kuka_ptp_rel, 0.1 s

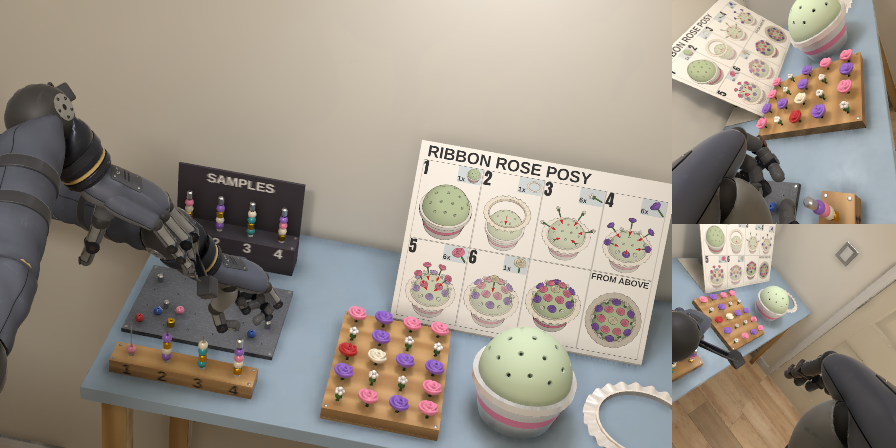R joints 93 42 -71 119 66 -98 72, 501 -128 362, 0 0 -100, 100 0 0, 96, tips 15 -12 123, 21 106 124, 4 106 125, -13 107 122, -28 104 102. L joints 51 7 -53 73 6 -81 62, 669 49 99, 8 3 -100, -96 -26 -8, 9, tips 18 -30 106, 18 -64 108, 7 -43 74, -10 -41 65, -22 -40 58. Torso joints 720. Camera 459 -1225 1162, 21 81 -56, 98 -17 11

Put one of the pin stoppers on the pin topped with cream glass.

R: PTP_REL {A1 -0.01, A2 0.16, A3 0.06, A4 0.08, A5 0.05, A6 0.04, A7 -0.05}
L: PTP_REL {A1 0.18, A2 1.62, A3 0.30, A4 -1.58, A5 2.26, A6 2.99, A7 -2.60}
L: GRIP(9.2)
